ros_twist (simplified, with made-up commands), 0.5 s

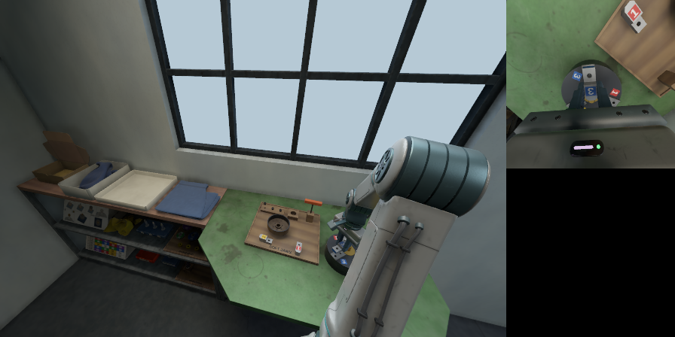R 395 -265 113, 1 0 -100, 96 26 1, 21. Base. Camera 12 136 735, 84 -12 -53, -15 -99 0

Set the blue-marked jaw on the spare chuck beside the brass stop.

twist: {linear: {x: -0.002, y: -0.007, z: -0.025}, angular: {x: 0.00, y: 0.01, z: 0.01}}
gripper: {position: 0.000}
cmd_vel: {linear: {x: 0.000, y: 0.000}, angular: {z: 0.000}}
